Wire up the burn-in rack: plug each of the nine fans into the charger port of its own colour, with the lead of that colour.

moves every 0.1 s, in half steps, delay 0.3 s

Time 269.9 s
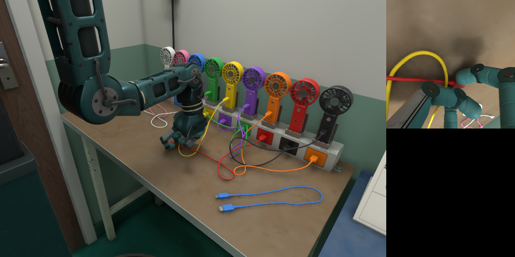C530 R489610404462590521422456544026t500529606i515508636m485509636e455544350

R500500500t500500501
R499500501t500500502
hold
hold
Ri492495502m508495502
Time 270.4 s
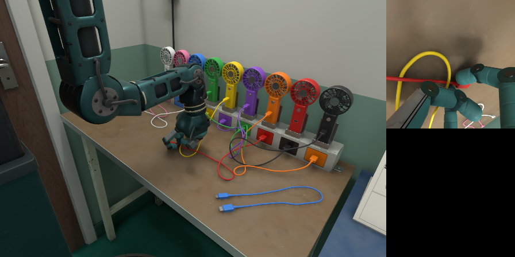C530 R490610404462590521422456544026t500529605i515508636m485509636e455544350

Rt500500498i490494499m510494499
Ri487492489m508495502
Ri486492487m511494497
Rm514492488
Ri488493490m515491487
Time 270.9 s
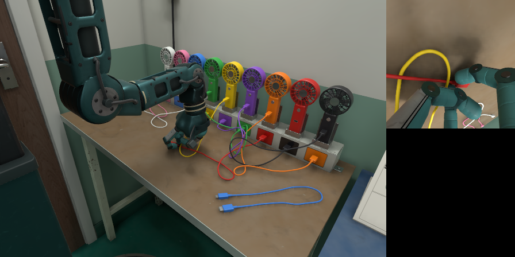C530 R491610404462590521421457544024t500529606i513508639m487508639e455544350

Rt500500501i494496495m510494490
Rt500500502m510494492
hold
hold
R500494500t500476523i504503506m498501501
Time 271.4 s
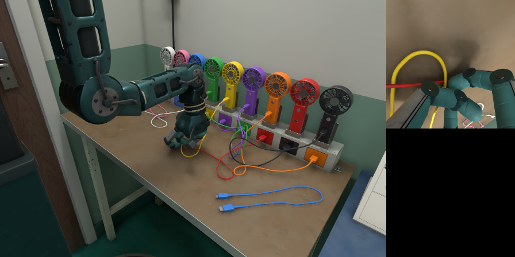C530 R490610404462590521422456544014t500529605i505503630m492505636e455544350

R503486497t500454530i509505506m494504501
R507474496i509505505
R513464493t500472512
R519456491t500487505
R522454488
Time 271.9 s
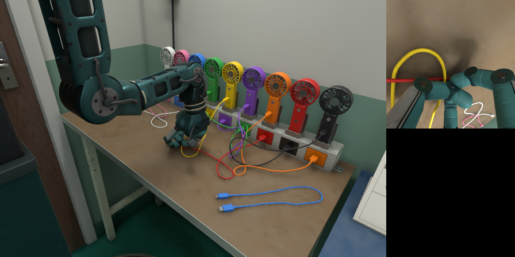C530 R491609404462590521422456544005t500511624i509505636m491505636e455544350

R520460489t500498501
R517466492
R511476495t500501500
R507486496
hold
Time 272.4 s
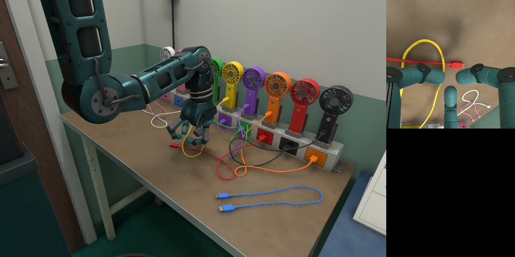C530 R495598401462590521422456544018t500482637i515509637m486508637e455544351

hold
R500500500
hold
Rt500503506
Rt500510507
Rt500516498
Rt500523485
